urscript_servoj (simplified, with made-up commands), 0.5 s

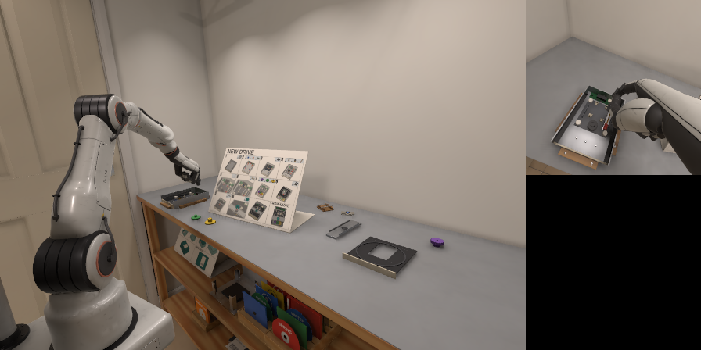R joints -35 28 80 -35 51 57, 678 404 89, -4 31 -95, 95 -29 -13, 0, tips 47 111 134, 41 156 172, 8 57 91, -14 52 84, -31 53 78. Torso joints 355. Base. Camera -138 -609 419, 81 54 -23, 54 -84 -7
servoj([-0.6082, 0.4842, 1.4018, -0.6046, 0.8929, 0.9886])
rq_move(255)
set_thumb([0.047, 0.111, 0.134])
set_index([0.041, 0.156, 0.172])
set_middle([0.008, 0.057, 0.091])
set_ring([-0.014, 0.052, 0.084])
set_little([-0.031, 0.053, 0.078])
set_torso([0.355])
set_base([0.000, 0.000, 0.0000])

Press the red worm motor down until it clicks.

servoj([-0.7560, 0.5431, 1.3344, -0.8632, 1.2578, 0.9264])
set_ring([-0.014, 0.053, 0.084])
set_base([0.000, 0.000, -0.0002])
